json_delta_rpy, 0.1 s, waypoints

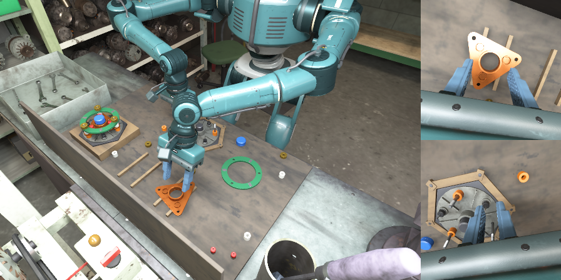R 416 -113 74, 0 1 -100, -12 -99 -1, 19. L 626 24 82, 29 -3 -96, -8 -100 0, 55. Base. Camera 933 313 650, -60 -36 -71, -52 86 0

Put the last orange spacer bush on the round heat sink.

{"right": {"position": {"x": 5.4, "y": -20.5, "z": 6.9}, "rotation": {"roll": -0.3, "pitch": 0.1, "yaw": -1.4}, "grip": 0.25}, "left": {"position": {"x": -0.3, "y": 0.1, "z": 0.2}, "rotation": {"roll": 0.1, "pitch": 0.6, "yaw": 0.0}}, "base": {"forward": -0.2, "left": -0.1, "turn_left": 0.0}}
